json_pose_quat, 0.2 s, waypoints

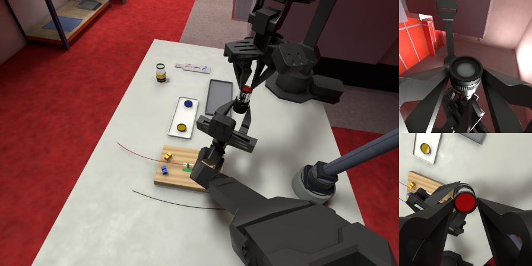R 246 -83 229, 1 5 -100, -82 -57 -3, 30. L 249 -75 170, -20 -94 29, 98 -21 0, 37. Camera 270 367 552, 11 -64 -76, -96 -27 9
{"right": {"position": [0.246, -0.083, 0.229], "rotation": [0.024, -0.887, 0.462, 0.009], "gripper": 0.030}, "left": {"position": [0.249, -0.075, 0.170], "rotation": [0.506, 0.462, 0.374, -0.625], "gripper": 0.037}}

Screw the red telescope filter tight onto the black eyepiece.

{"right": {"rotation": [0.020, -0.779, 0.627, 0.013], "gripper": 0.027}, "left": {"rotation": [0.507, 0.463, 0.372, -0.624], "gripper": 0.027}}
